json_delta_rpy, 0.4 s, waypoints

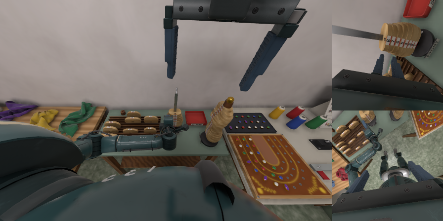R 288 15 1340, 0 0 -100, 0 -100 0, 110. L 505 148 928, 86 30 -41, -39 -14 -91, 21. Base. Head 18 46. Camera 106 26 1432, 66 22 -72, 32 -95 0

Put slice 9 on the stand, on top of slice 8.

{"right": {"position": {"x": 0.1, "y": 0.1, "z": 0.4}}, "left": {"position": {"x": -19.9, "y": 64.2, "z": -19.1}, "rotation": {"roll": -10.6, "pitch": 29.1, "yaw": -2.9}}, "base": {"forward": -0.1, "left": -0.1, "turn_left": 0.0}}
